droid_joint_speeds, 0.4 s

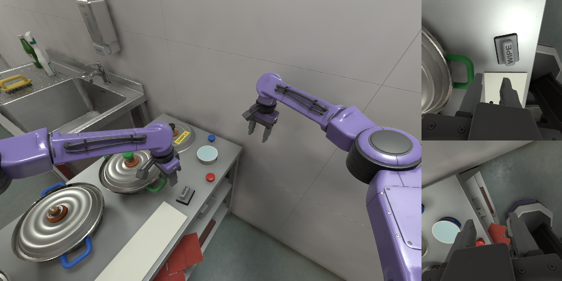R joints 101 23 72 51 -41 -103 103, 658 -214 195, 0 1 -100, -71 -70 0, 54. L joints 108 34 62 98 -53 -84 38, 508 128 130, 0 0 -100, -71 -70 0, 30. Torso joints 762. Base. Camera 132 -5 682, 72 -3 -70, -4 -100 0

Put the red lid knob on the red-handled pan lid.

[0.00, -0.01, 0.00, -0.01, 0.01, 0.00, 0.00, 0.42, 0.00, 0.00, 0.00, 0.00, 0.00, 0.00, 0.00, 0.68, 0.000, 0.000, 0.000, -0.045]
